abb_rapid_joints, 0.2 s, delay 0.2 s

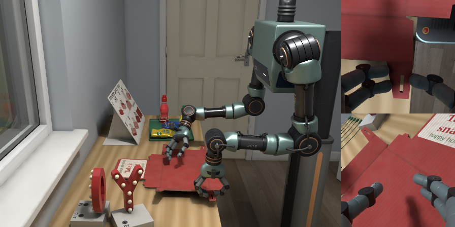R joints -3 0 89 54 -70 39, 464 -60 818, 29 76 -58, 70 -59 -42, 49, tips 0 -31 145, 12 30 146, -12 41 149. L joints -17 -5 112 -2 -93 -3, 329 206 780, 2 -5 -100, -100 2 -2, 24, tips 0 23 130, 12 -20 131, -12 -15 131. Torso joints 782. Base. Camera 478 1304 1485, 0 -95 -32, -100 -1 1
T_ROB_R: MoveAbsJ [-3.3,0.0,88.8,53.8,-70.3,39.5], vmax, fine, tool0;
T_ROB_R: g_MoveTo 49.3;
T_ROB_R: Set_thumb [0.0,-30.8,145.2];
T_ROB_R: Set_index [11.5,29.9,146.4];
T_ROB_R: Set_middle [-11.5,41.3,149.0];
T_ROB_L: MoveAbsJ [-17.1,-5.1,112.0,-1.9,-93.4,-3.2], vmax, fine, tool0;
T_ROB_L: g_MoveTo 23.6;
T_ROB_L: Set_thumb [0.0,23.2,130.0];
T_ROB_L: Set_index [11.5,-19.6,130.9];
T_ROB_L: Set_middle [-11.5,-15.5,131.5];
Set_torso [782.3];
Set_base [0.0,0.0,0.0];

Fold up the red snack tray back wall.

T_ROB_R: MoveAbsJ [2.6,5.4,83.5,64.7,-65.9,51.4], vmax, fine, tool0;
T_ROB_R: g_MoveTo 44.5;
T_ROB_R: Set_thumb [0.0,-31.1,145.2];
T_ROB_R: Set_index [11.5,30.2,146.5];
T_ROB_R: Set_middle [-11.5,30.3,147.0];
T_ROB_L: MoveAbsJ [-21.8,-5.2,115.4,-1.3,-86.6,-3.8], vmax, fine, tool0;
T_ROB_L: g_MoveTo 9.0;
T_ROB_L: Set_thumb [0.0,6.1,120.0];
T_ROB_L: Set_index [11.5,-5.7,123.1];
T_ROB_L: Set_middle [-11.5,-0.6,122.5];
Set_base [0.0,0.1,0.0];
